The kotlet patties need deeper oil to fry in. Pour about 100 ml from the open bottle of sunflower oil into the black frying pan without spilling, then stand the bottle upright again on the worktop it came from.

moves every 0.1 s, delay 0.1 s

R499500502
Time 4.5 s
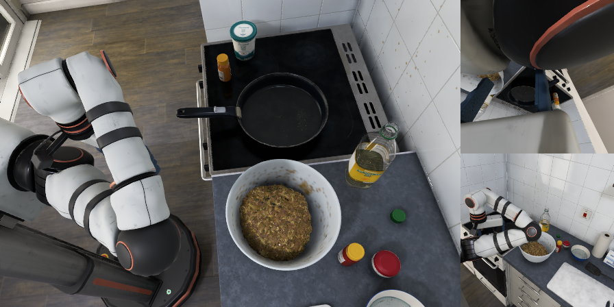C562 R426636324500600500409500541096e459608274

R499502502e502505501
R499509501e501511501
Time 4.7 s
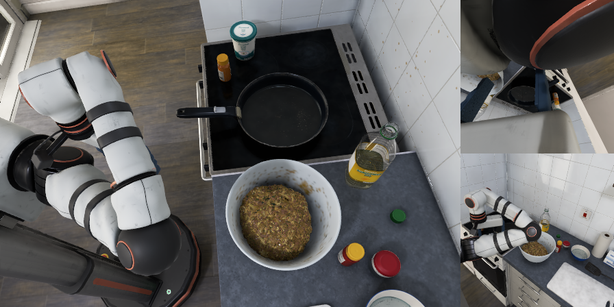C562 R426636324500600500409500541096e459608274

R499517501e501519501
R499522501e503525502
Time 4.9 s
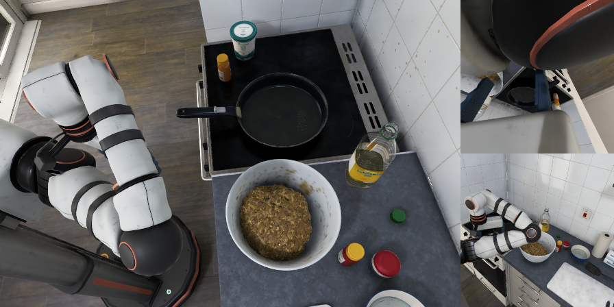C562 R426639324500600500409500541096e460610274

R499522501e503525502
R499519502e499520499
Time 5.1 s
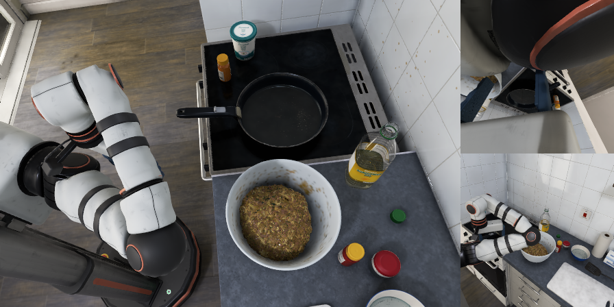C562 R426644324500600500409500540096e460615274

R499512502e499512499
Re501505501
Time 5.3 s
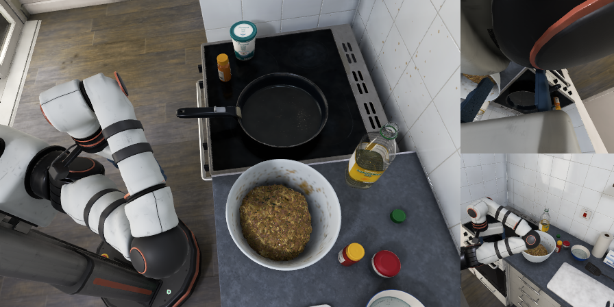C562 R426648324500600500409500540096e459620274

R498499501
hold
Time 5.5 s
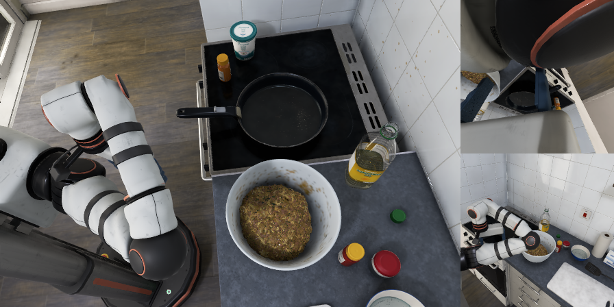C562 R426648324500600500409500541096e459620274

hold
R502500504500504499500
R506499507500510498500
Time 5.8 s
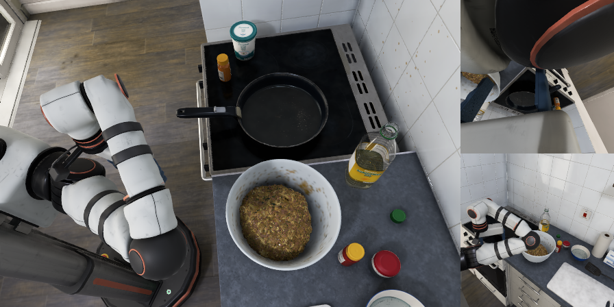C562 R426648324500600500409500541096e459620274

R509498509500515497500
R512498510500518496500
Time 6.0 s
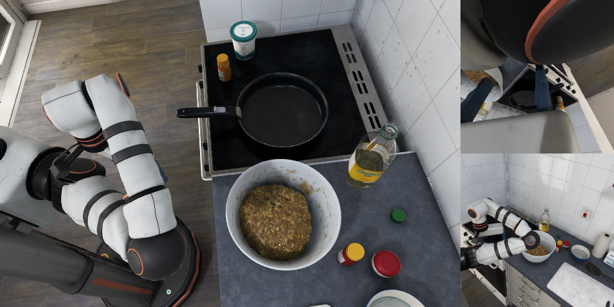C562 R428648325502600500413501550096e458618273

R515498511501522496500
R518498513502525495500
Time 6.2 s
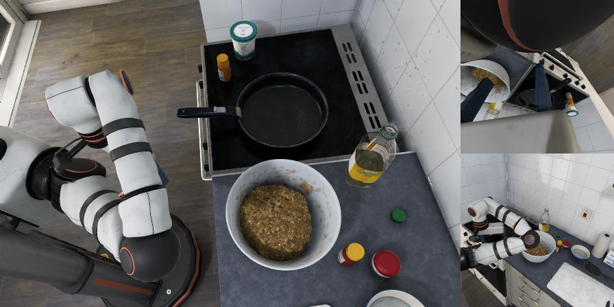C562 R430648327504600500419503559096e457616273

R520498513503526495500
R520498512503526495500
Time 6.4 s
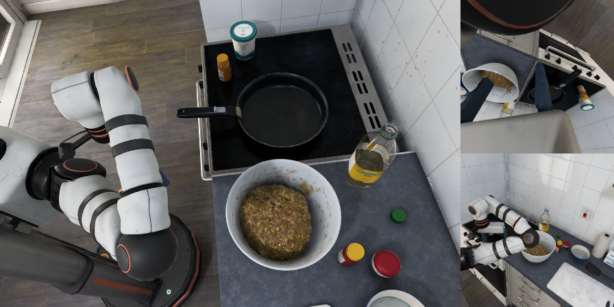C562 R434647329507600500432505573096e456614273

R520499511504526495500
R520499511504526494500
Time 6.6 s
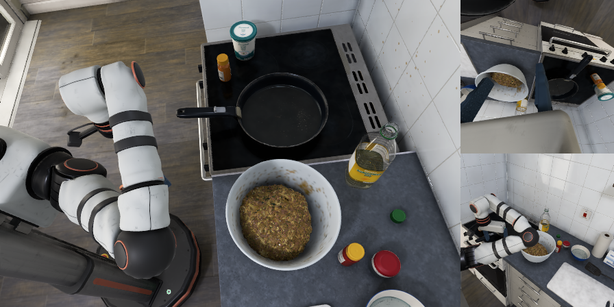C562 R440647332512599501452505588096e456613274

R521500511504526495500
R521500510505526495500
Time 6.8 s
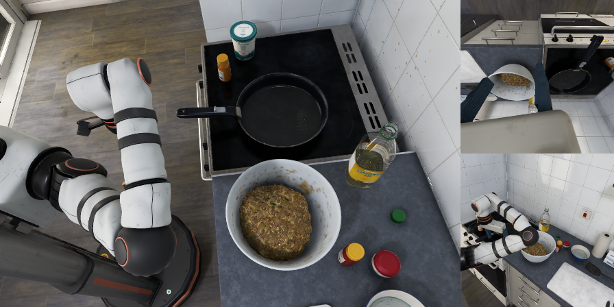C562 R444647334515599501466504594096e456612274

R521500509506526494500
R521500509506525494500
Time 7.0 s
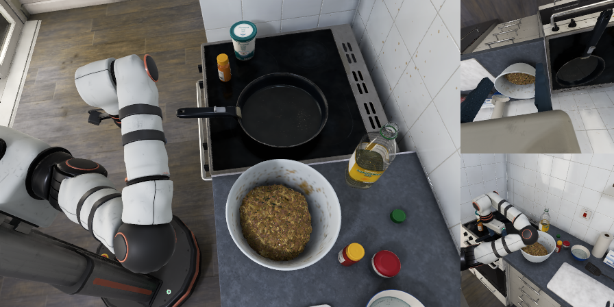C562 R449647336519598502486501599096e457612275

R521500508506525494500
R522500508506525494500
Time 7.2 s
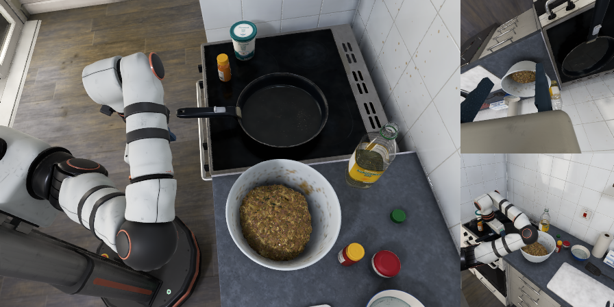C562 R455647338524597502510495599096e457612277

R522500508506525494500
R522501507506525493500
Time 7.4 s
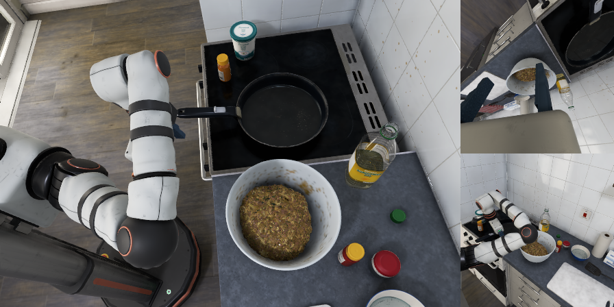C562 R460647340529596501529490595096e457611278

R523501506507525493500
R523500505508524493500
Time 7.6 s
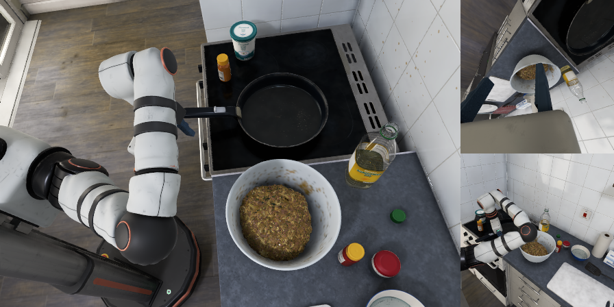C562 R465648341534594500547484587096e457610279

R523501505508524492500
R523501504508524492500
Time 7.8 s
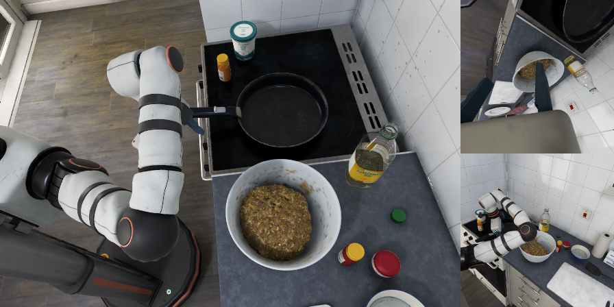C562 R470648342538592499561476576096e458610280

R523501504508524492500
R523501504509524492500
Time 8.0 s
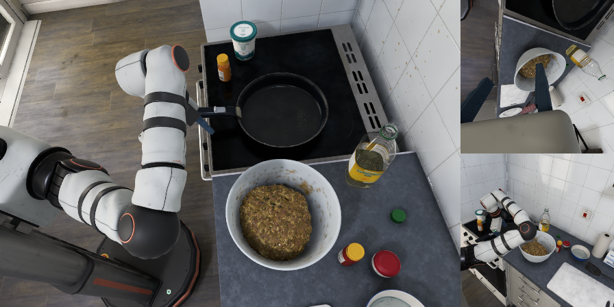C562 R475648343542591498570469565096e458610280

R523501503510524492500
R523501502510523492500
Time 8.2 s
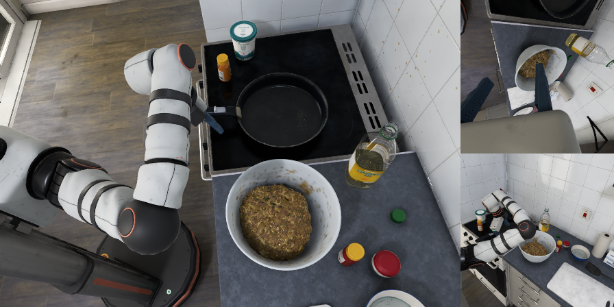C562 R480649343547588495578461549096e458609281

R523502502510523491500
R523502502510523491500
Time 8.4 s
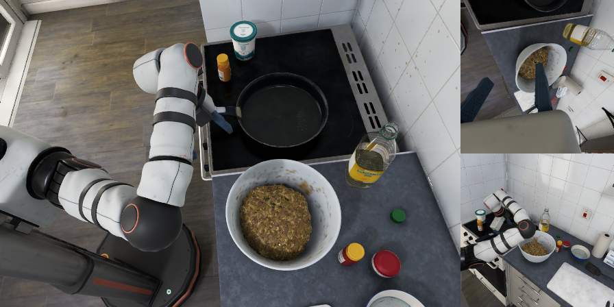C562 R487649344552585493584452526096e459609283

R523501502511522491500
R523502501511522491500
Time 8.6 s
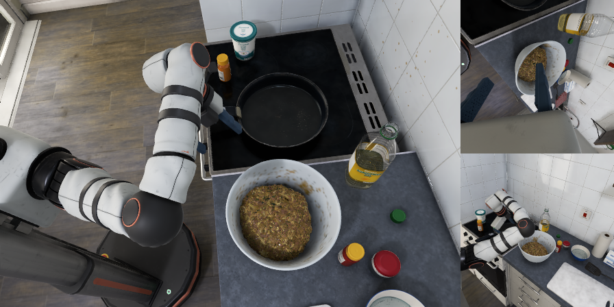C562 R491650344555583490584446511096e459608284

R523503500512522491500
R523502499512521490500
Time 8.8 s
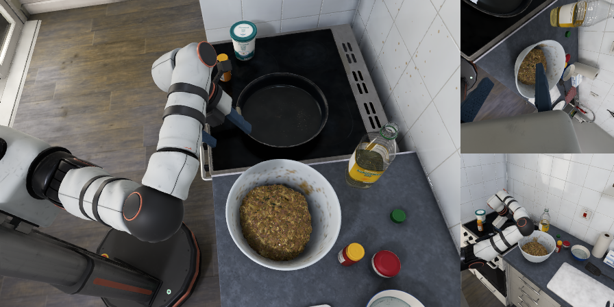C562 R496651344558580488580441492096e460608286

R524502499512521490500
R523503499513521489500
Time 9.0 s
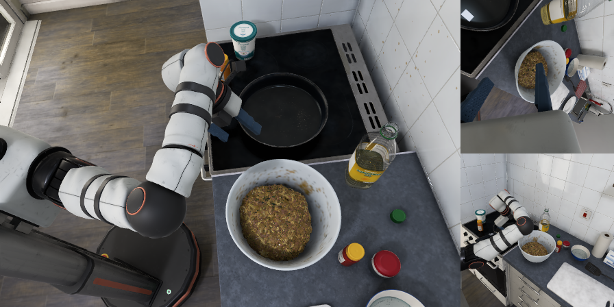C562 R502651344562577485573437473096e461608287

R523503499513520489500
R523502498513519489500
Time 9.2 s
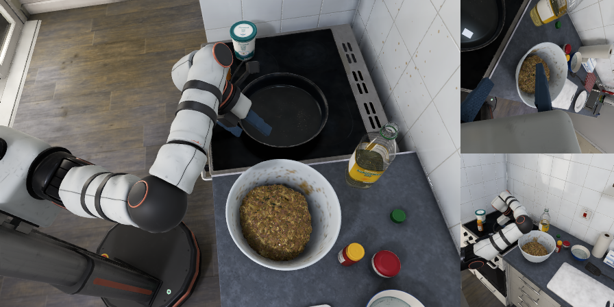C562 R507652343565574482561435456096e461607289

R524502497514519489500
R524503496515519488500
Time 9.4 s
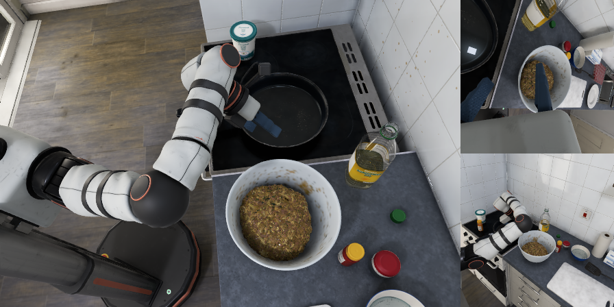C562 R514653343568569478545436437096e462607291

R523503496515518487500
R523503496515517487500
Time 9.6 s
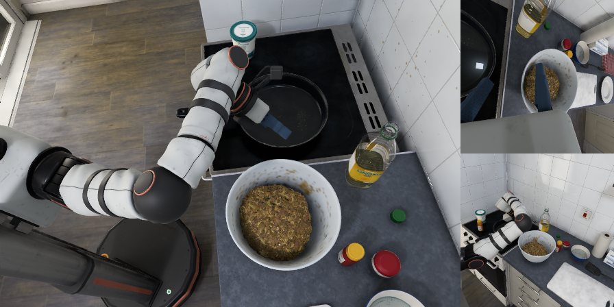C562 R519653342570567476533440427096e463608292

R523503495515517487500
R523503495516517487500
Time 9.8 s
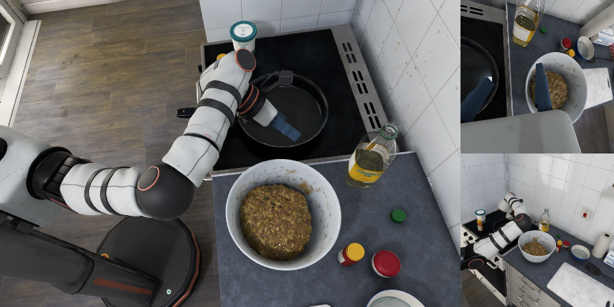C562 R524654341573563474516446417096e463608294

R523503495516516487500
R522503494516515486500
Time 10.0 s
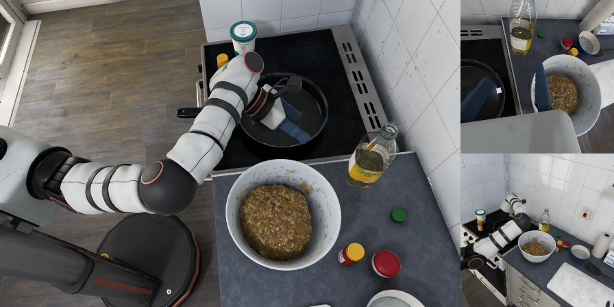C562 R529655340575559471500456410096e464609296

R521503494516514486500
R520503494516513487500
